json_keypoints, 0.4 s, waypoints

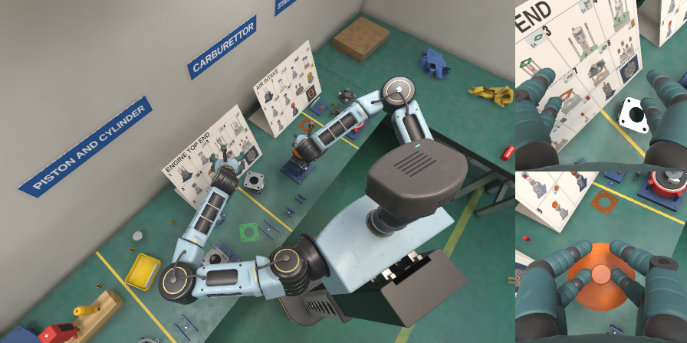R 469 -127 235, 49 -45 -75, -67 -74 0, 17, tips 19 -17 131, 19 16 131, -19 18 132, -19 -18 131. L 540 194 253, 67 -32 -67, -42 -91 1, 96, tips 18 56 131, 19 -56 131, -19 -55 132, -19 56 131. Base. Camera 56 337 1144, 38 -22 -90, -49 -87 0
{"right": {"points": [409.9, -72.9, 324.8, 481.5, -112.8, 235.3, 456.8, -140.2, 235.3], "thumb": [19.1, -16.7, 131.0], "index": [18.6, 16.4, 131.1], "middle": [-18.6, 17.9, 131.5], "ring": [-18.6, -17.8, 131.4]}, "left": {"points": [459.3, 232.2, 333.3, 515.3, 141.6, 253.3, 564.2, 246.4, 252.6], "thumb": [18.2, 55.7, 131.3], "index": [18.6, -56.1, 131.3], "middle": [-18.6, -55.3, 131.5], "ring": [-18.6, 56.0, 131.4]}, "base": [0.0, 0.0, 0.000]}

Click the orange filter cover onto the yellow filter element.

{"right": {"points": [410.0, -72.5, 313.2, 481.4, -112.4, 223.4, 456.3, -140.0, 223.5], "thumb": [19.0, -16.9, 131.0], "index": [18.6, 16.7, 131.2], "middle": [-18.6, -3.1, 122.5], "ring": [-18.6, 3.2, 122.5]}, "left": {"points": [459.4, 232.5, 333.5, 514.7, 141.7, 253.2, 564.5, 246.6, 252.8], "thumb": [18.2, 55.9, 131.3], "index": [18.6, -56.5, 131.2], "middle": [-18.6, -55.3, 131.2], "ring": [-18.6, 56.3, 131.3]}, "base": [0.0, -0.1, 0.000]}
